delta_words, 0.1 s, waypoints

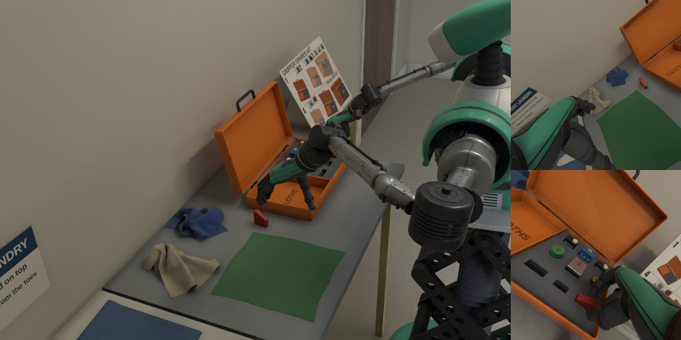R 219 966 1760, -3 100 2, -92 -3 39, 22, tips 15 28 125, 24 65 125, 6 66 126, -10 40 66, -21 39 59. L 30 776 1147, 0 100 0, 90 0 -43, 96, tips 15 12 123, 21 -106 124, 4 -106 125, -13 -107 122, -28 -104 102. Base. Camera 1838, -3 51 86, 100 6 0

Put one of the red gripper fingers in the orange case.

R right 11 up 18 near 5 ccw 1 close 1t500499501i500500500m500499500r500500500l499501499 L near 1 B500500500
